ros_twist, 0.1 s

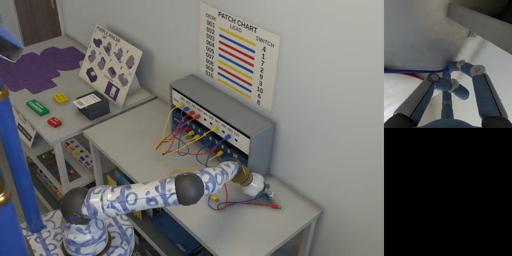R 754 -85 15, 64 -12 -76, 74 -14 65, 20, tips 0 28 100, 12 3 143, -12 4 144. Base. Camera -183 -1025 1291, 43 68 -59, 85 -53 0

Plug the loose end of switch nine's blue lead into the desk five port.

twist: {linear: {x: -0.106, y: -0.121, z: 0.100}, angular: {x: 0.11, y: 0.35, z: 0.00}}
gripper: {position: 0.005}
thumb: {thumb_x: 0.000, thumb_y: 0.000, thumb_z: 0.000}
index: {index_x: 0.000, index_y: 0.000, index_z: 0.000}
middle: {middle_x: 0.000, middle_y: 0.000, middle_z: 0.000}
cmd_vel: {linear: {x: 0.000, y: 0.000}, angular: {z: 0.00}}
